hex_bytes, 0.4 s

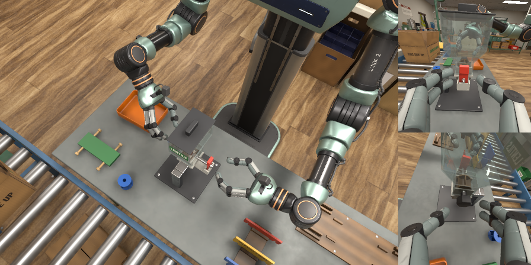R -57 752 404, 45 66 -60, -53 -34 -78, 54, tips 0 -36 145, 12 35 147, -12 35 147. L 114 749 274, -82 17 55, 56 0 83, 42, tips 0 30 145, 12 -29 146, -12 -29 146. Base. Camera 1725, 4 88 46, 100 -5 0

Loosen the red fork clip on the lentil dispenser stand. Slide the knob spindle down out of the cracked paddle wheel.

8037EE94273E7F4737A1A8008178008007E98048007E98047F27FF93A800800800BA68007C97FF8008387FF8008387FF800800800
